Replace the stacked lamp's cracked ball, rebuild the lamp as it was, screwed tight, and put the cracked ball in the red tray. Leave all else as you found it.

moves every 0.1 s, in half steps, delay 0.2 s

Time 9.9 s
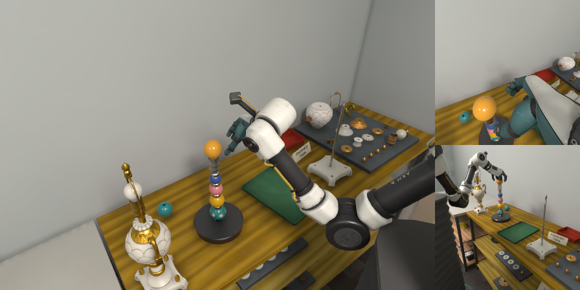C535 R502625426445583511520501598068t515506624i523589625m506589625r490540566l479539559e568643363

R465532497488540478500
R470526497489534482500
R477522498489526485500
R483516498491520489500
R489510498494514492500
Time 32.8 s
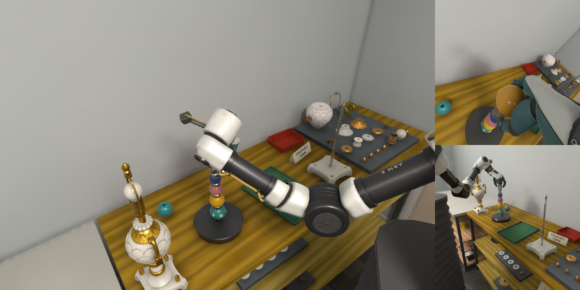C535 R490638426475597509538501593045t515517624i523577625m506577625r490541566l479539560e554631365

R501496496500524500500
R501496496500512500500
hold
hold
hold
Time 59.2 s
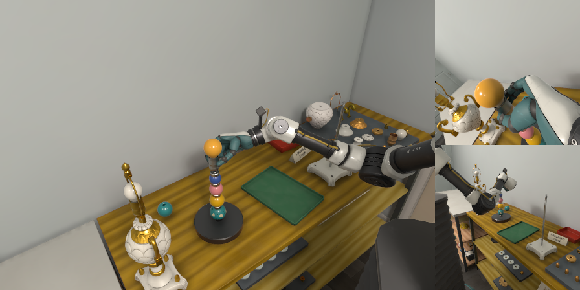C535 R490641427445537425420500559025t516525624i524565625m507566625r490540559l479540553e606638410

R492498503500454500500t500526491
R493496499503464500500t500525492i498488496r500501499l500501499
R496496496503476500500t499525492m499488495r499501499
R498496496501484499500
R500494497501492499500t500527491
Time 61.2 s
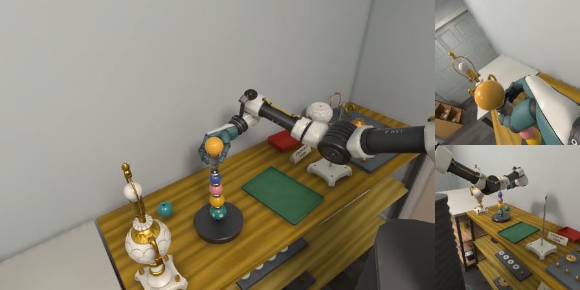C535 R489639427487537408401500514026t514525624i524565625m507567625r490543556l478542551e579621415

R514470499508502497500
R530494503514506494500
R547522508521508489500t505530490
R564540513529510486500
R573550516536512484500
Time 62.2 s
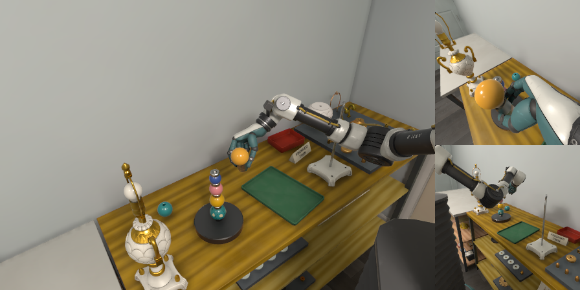C535 R514652434486575435405510531026t515525624i524565625m507567625r490543556l478542551e610629419

R576558513539512481500
R573556513537514480500
R573558513539514481500
R573560513539514481500
R574562514540514480500
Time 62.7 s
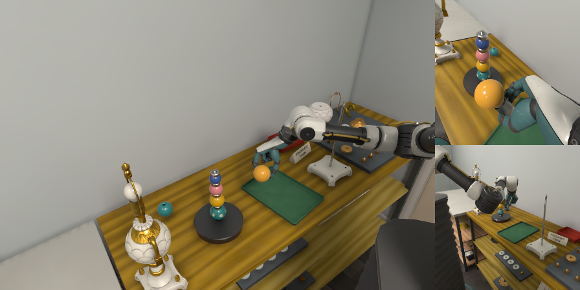C535 R536671441495596471413510548026t515525624i524565625m507567625r490543556l478542551e637626418

R573562516540514480500
R571564514539514481500
R566566514536512482500
R559568513532512483500
R541566508524508489500
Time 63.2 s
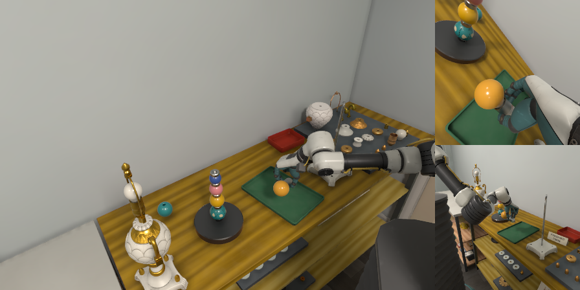C535 R557689447511599507421504562026t515525624i524565625m507567625r490543556l478542551e647636403

R524566503515504492500
R509558502
R500546500
R499530499
R499516499
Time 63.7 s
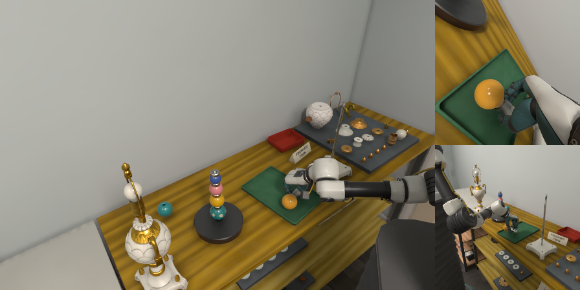C535 R563705449517597518424501565026t515525624i524565625m507567625r490543556l478542551e646645391

hold
hold
hold
R499500499500502500500t502523493i499490497m499489496
R499498499t501508498i500497499m500496499
Rt500499500i500501500m500501500
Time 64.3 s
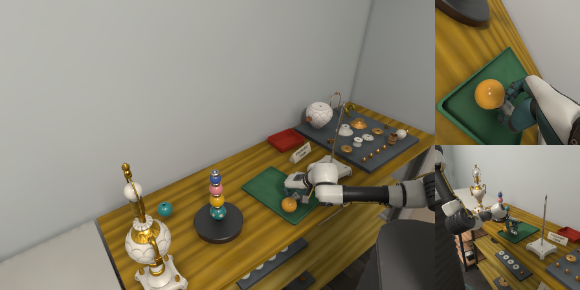C535 R563708449517597518424501565026t515525624i524565625m507566625r490543556l478542551e644646389

R499494499t500497500i500503500m500503500
R497480497t500496500i500505500m500505500
R496464496t500485500i500518500m500517500r500498503l500498504
R488440492m500515500l500499503
R480424489496500502500t500490500i499511500r500498507l501498506
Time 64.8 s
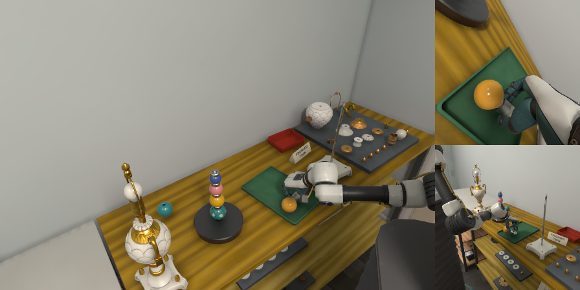C535 R563706449517597518425501566032t515522624i524568625m507570625r490543556l478542551e645646389

R461418489489498509500t500497500r500500504l501500503
R444422489485498513500r500500503l500500503
R430426490479498516500t500501500r500500502l500500502
R423430489477498519500r500500502
R422434490477498519500r500500502
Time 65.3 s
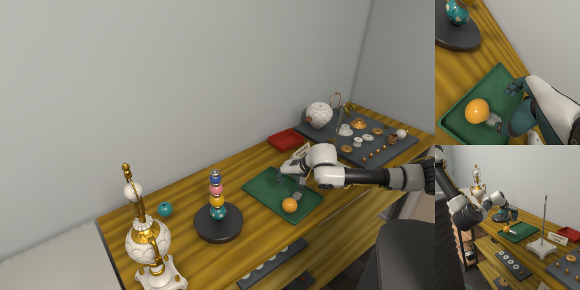C535 R553686446509599510424501565061t515509625i523584625m507585625r490541562l478540557e643640401

R422434490477498519500r500500502l501500501
R422432488475496521500
R424434487475496521500r500499501
R423434489475498521500l500499501
R423436489477498519500
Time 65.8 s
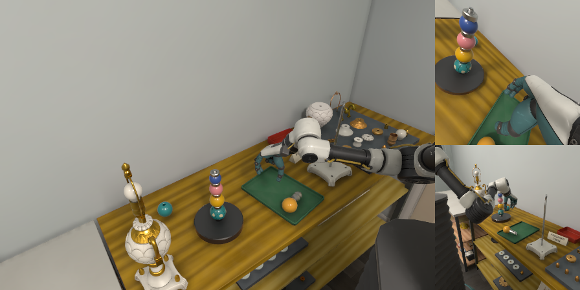C535 R534670443493599489422501563060t515509625i523584625m507585625r490541565l479540559e632638408

R423436489477498519500
R423434489478498521500
R424436487478498521500
R427440487478498521500
R437456485482498516500
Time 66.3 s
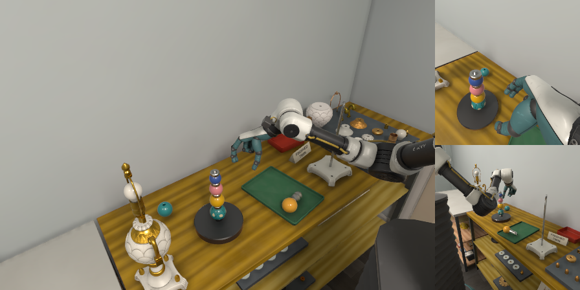C535 R512653439476591467421501561060t515509625i523584625m507585625r490540566l478539560e613637411

R450476484486500512500
R467498483492500506500
R481512482497500503500
R492510488
hold
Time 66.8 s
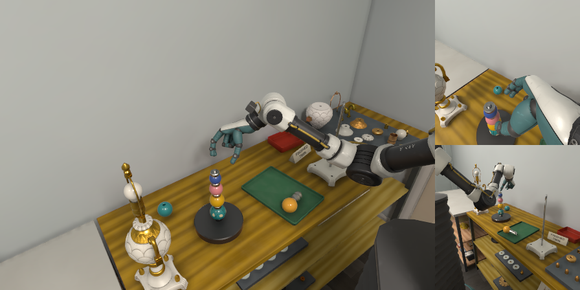C535 R496644435466581453420500560060t515509625i523584625m507585625r490540566l478539560e598637408

hold
hold
hold
R500496497
R499496499
hold
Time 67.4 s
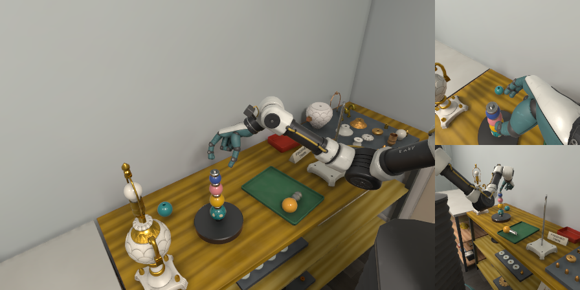C535 R495646434465581453420500560060t515509625i523584625m507585625r490540566l478539560e597639406

hold
hold
R497508489
R491522481499500501500
R485536472
R482544470
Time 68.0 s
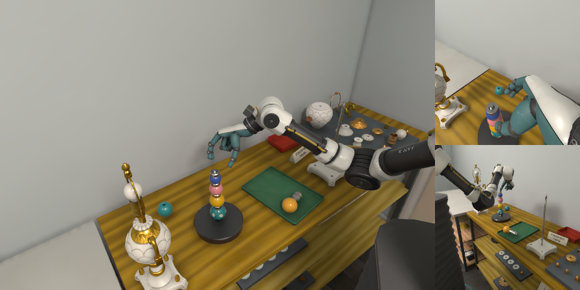C535 R494646433465581453420500560060t515509625i523584625m507585625r490540566l478539560e597639405

R482540472
R486528479
R494512489
hold
R501496499
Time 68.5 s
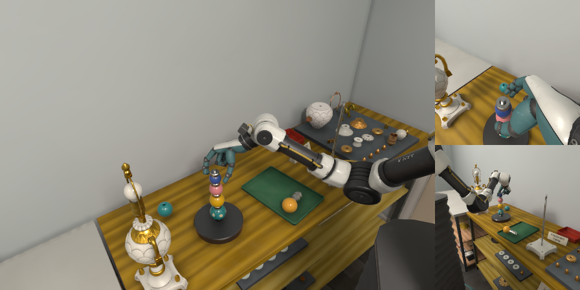C535 R490657427465580452420500560060t515509625i523584625m507585625r490540566l478539560e594644397

hold
Rt500506500i500494500m500494500
R501496496t500512500i500488500m500488500
Ri500488500m500488500
Rt500511500i500488500m500488500
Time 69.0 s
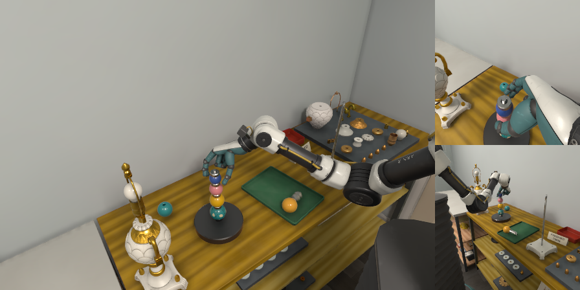C535 R490658427465581452420500560054t515512625i523581625m507582625r490540566l478539560e593644397

Rt500510500i500495500m500495500
Rt500498500i500501500m500495500
Rt501505499i500497499m499497499
Rt501515496i499491498m499493497r500501498l501501498
Rt502520495i499490498m499492497r500500497
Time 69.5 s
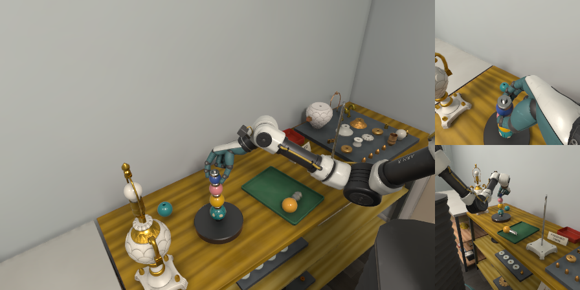C535 R490658426465581452420500560036t515520625i524571626m507570626r490540566l478539560e593644397

Rt501516496i499493498m500494497l501501497
R500494497t501517496i499491498m500493498r500500497
R501484499r500500497l500500498
R501470499r500500497l500500498
R501446499m500492497r500500497l500500498
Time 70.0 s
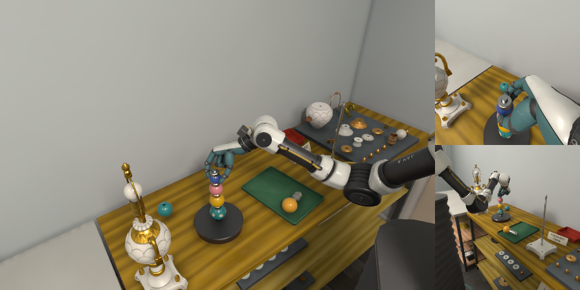C535 R490657426465581452420500560032t515522624i524570625m506569625r490540562l479540556e593644397

R501428496
R503426497t501520495i499489498m500491497r500501497l500501498
R507438498t502523494i498488497m500490497l500501498
R516460501t502524493i498487497m500489496l500501498
R526490502r500501498l500501498
